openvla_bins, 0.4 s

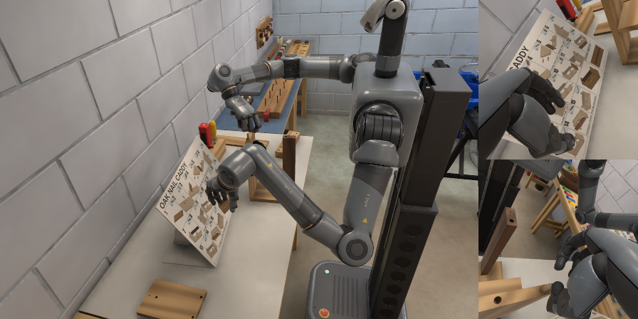R 33 -100 1151, 10 85 52, 60 36 -71, 7, tips 17 30 108, 25 63 109, 6 44 75, -13 41 66. L -37 132 974, 8 82 57, 56 43 -71, 41, tips 17 -18 123, 26 -75 125, 6 -75 125, -15 -75 121. Base. Camera 892, -8 -82 -57

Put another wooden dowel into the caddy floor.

139 139 123 137 126 130 20 128 128 128 128 128 128 128 128 128 128 128 128 128 128 128 128 128 128 109 128 128 128 128 128 128 128 128 128 128 128 128 128 128 128
